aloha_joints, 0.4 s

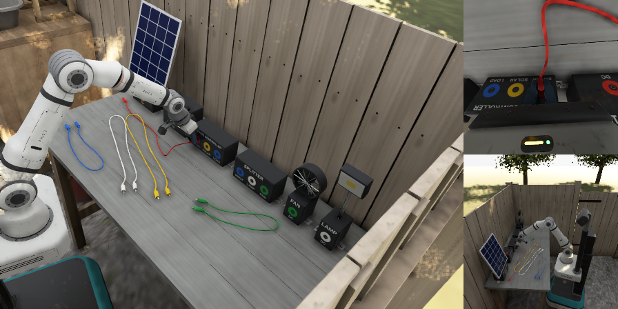R joints -8 29 98 -2 28 -7, 692 81 54, 41 4 -91, -25 96 -7, 13. Torso joints 371. Base. Camera 166 -963 986, 43 63 -65, 87 -49 11
[-0.133, 0.514, 1.709, -0.027, 0.493, -0.119, 0.11, 0.371, 0.000, 0.000, 0.000]

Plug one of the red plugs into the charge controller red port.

[-0.133, 0.534, 1.684, -0.010, 0.473, -0.139, 0.00, 0.371, 0.000, 0.000, 0.000]
